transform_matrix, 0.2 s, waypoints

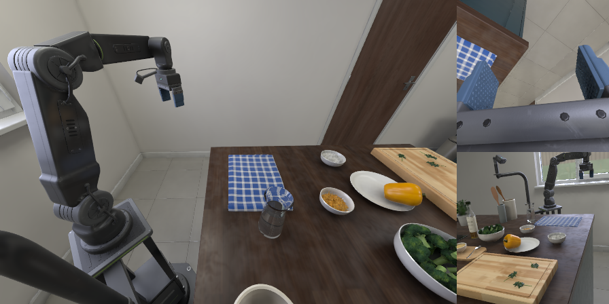R 388 170 289, 0 0 -100, 0 100 0, 94. Camera 83 -440 492, 59 55 -59, 69 -73 0
matrix: -1.000 -0.001 0.001 0.388 -0.001 1.000 0.002 0.170 -0.001 0.002 -1.000 0.289; gripper: 0.094

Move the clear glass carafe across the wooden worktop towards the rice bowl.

stay
